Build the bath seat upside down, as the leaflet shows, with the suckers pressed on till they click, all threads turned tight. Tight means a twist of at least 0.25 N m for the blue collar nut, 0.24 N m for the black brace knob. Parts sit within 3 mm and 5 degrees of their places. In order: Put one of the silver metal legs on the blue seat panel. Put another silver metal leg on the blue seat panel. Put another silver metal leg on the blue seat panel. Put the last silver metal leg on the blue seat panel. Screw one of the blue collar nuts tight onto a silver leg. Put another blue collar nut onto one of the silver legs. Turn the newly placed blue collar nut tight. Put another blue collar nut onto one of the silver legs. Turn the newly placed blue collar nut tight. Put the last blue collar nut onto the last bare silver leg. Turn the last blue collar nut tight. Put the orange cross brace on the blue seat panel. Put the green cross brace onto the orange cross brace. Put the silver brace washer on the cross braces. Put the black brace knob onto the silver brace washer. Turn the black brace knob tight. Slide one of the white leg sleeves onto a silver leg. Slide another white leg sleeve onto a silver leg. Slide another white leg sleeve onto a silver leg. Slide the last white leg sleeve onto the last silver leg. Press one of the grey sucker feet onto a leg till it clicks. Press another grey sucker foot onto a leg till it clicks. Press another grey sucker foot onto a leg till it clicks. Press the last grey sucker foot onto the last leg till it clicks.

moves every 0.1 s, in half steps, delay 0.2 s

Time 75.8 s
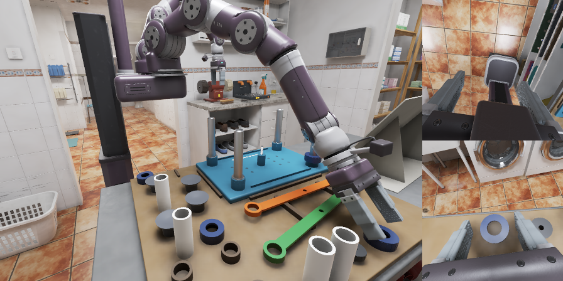C518 R583572323536572440415500448072e526476383 L511513546500600500542500409094e466406527

R496508501
hold
hold
R498498501
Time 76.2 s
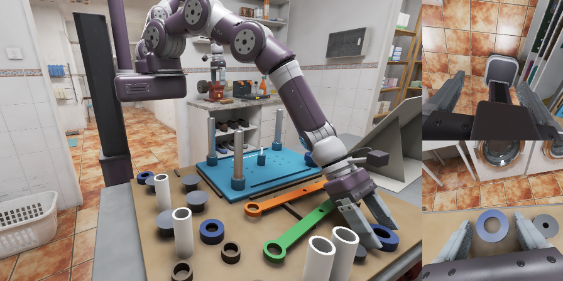C518 R583577323536572441415500447072e526480382 L511513546500600500542500409094e466406527

hold
R498498501500500500460
R498496501500500500460
R497496503500500500460
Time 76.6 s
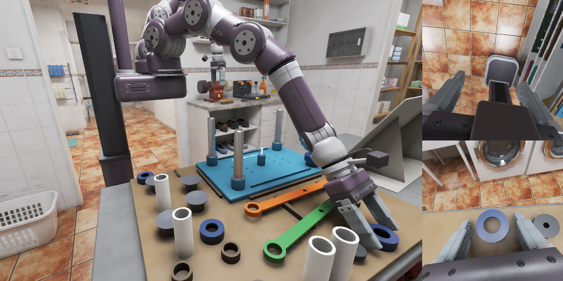C518 R583577323536572441415500447071e526481382 L511513546500600500542500409094e466406527

R496496501500500500490
R496494501500500500490
R497478503500500500490
R495456510
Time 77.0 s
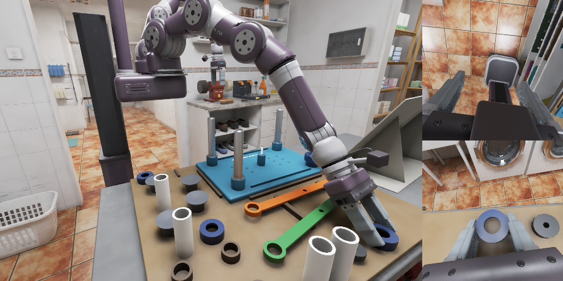C518 R583577323536572441415499447050e526480382 L511513546500600500542500409094e466406527

R489440534
R481434560503500501500
R476442581506498504500
R472454593509496507500
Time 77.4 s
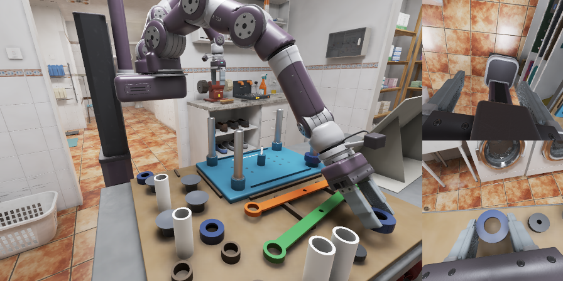C518 R582567328537572441415500447050e525472384 L511513546500600500542500409094e466406527

R470462600514494510500
R471466602517494511500
R471468602517492513500
R469468603518490515500
